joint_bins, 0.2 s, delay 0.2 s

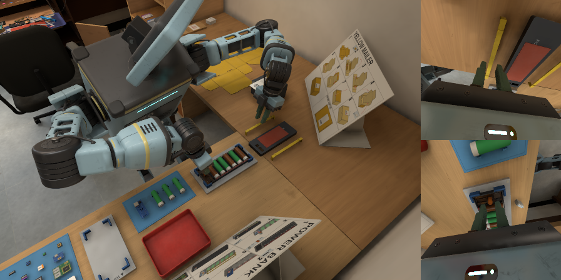R joints 149 20 -108 110 -68 63 -3, 441 -7 66, 2 19 -98, -100 9 0, 20. L joints 143 79 -104 125 -72 84 -49, 395 323 53, -3 -25 -97, 100 -9 -1, 22. Torso joints 324. Base. Camera 852 -282 802, -51 39 -77, 64 77 -4

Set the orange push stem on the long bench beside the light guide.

125 128 126 128 125 125 129 46 128 128 128 128 128 128 128 51 128 128 128 128
